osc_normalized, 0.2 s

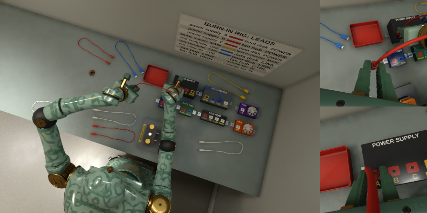R 745 -138 105, 57 -1 -82, 0 -100 1, 21. L 618 41 274, 51 -24 -82, -42 -91 0, 11. Base. Camera 385 -153 1272, 18 5 -98, 31 -95 1

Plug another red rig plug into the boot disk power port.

[0.005, 0.005, 0.325, 0.013, -0.143, 0.039, 0.61, 0.000, 0.000, 0.000, 0.000, 0.000, 0.000, 1.00, 0.000, 0.000, 0.000]
